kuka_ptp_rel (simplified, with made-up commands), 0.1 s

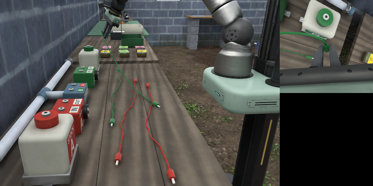R joints 47 38 7 81 10 36 -76, 573 -440 210, 42 -16 -89, 38 -86 34, 13. Torso joints 521. Base. Camera 507 926 397, -9 -93 -37, -100 9 0

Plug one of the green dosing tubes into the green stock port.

PTP_REL {A1 0.43, A2 0.57, A3 0.83, A4 -0.93, A5 2.31, A6 -0.24, A7 1.97}
GRIP(0.0)
